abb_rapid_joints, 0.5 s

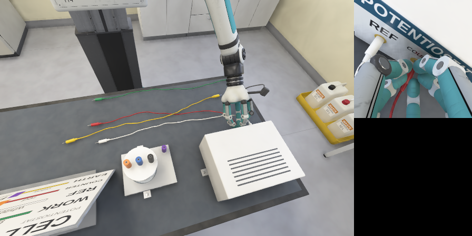R joints -51 69 77 86 -36 61, 634 469 912, 76 0 -65, -20 -95 -24, 15, tips 0 -15 146, 14 -5 147, 9 12 147, -9 13 147, -15 -6 147. Torso joints 835. Base. Camera 853 133 1444, -48 18 -86, 25 97 6
MoveAbsJ [-50.7,69.3,76.7,86.0,-36.2,61.4], vmax, fine, tool0;
g_MoveTo 14.6;
Set_thumb [0.0,-15.1,146.5];
Set_index [13.7,-4.7,146.6];
Set_middle [8.7,11.8,146.6];
Set_ring [-9.1,13.4,147.1];
Set_little [-14.9,-5.6,146.9];
Set_torso [834.7];
Set_base [0.0,0.0,0.0];

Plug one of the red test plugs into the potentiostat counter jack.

MoveAbsJ [-52.4,71.8,77.2,75.3,-44.4,72.2], vmax, fine, tool0;
g_MoveTo 14.1;
Set_thumb [0.0,-14.4,146.4];
Set_index [13.9,-4.9,146.8];
Set_middle [8.7,11.9,146.7];
Set_ring [-12.1,-10.6,135.6];
Set_little [-2.5,16.5,134.1];
